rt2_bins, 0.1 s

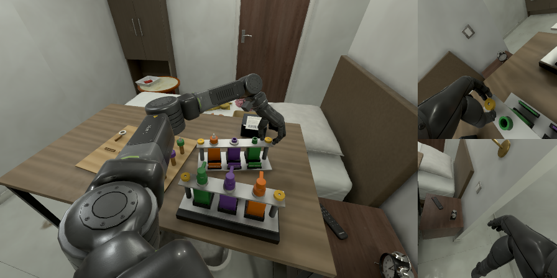R 366 -335 1190, 0 0 -100, 100 0 0, 96, tips 15 -12 123, 21 106 124, 4 106 125, -13 107 122, -28 104 102. L 552 371 968, -1 1 -100, -53 85 1, 30, tips 15 -24 125, 24 -69 126, 6 -70 126, -10 -40 63, -22 -40 56. Base. Head 54 37. Camera 63 70 1397, 44 65 -62, 81 -59 -3

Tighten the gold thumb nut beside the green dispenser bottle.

0 127 128 128 128 128 128 0 128 128 128 128 128 128 128 128 128 128 128 128 128 128 128 128 128 128 128 127 160 175 128 128 128 128 128 128 128 128 128 128 128 128 128 128 128 128 128 128 128 128
